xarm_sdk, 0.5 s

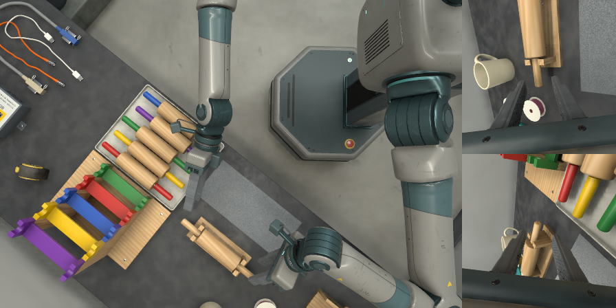R 573 438 886, 23 85 -47, -25 -42 -87, 48. L 390 617 895, 42 41 -81, -46 -67 -58, 48. Camera 470 370 1767, 0 -7 -100, -100 -3 0
right.set_servo_cartesian([572.7, 437.7, 885.8, -118.3, 6.7, -18.4])
right.set_gripper_position(322)
left.set_servo_cartesian([390.0, 617.0, 895.1, -144.4, -5.2, -38.1])
left.set_gripper_position(316)

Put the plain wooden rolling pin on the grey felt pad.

right.set_servo_cartesian([580.5, 465.3, 870.7, -113.3, 7.6, -19.8])
left.set_servo_cartesian([392.8, 620.8, 887.2, -141.8, -4.6, -41.2])
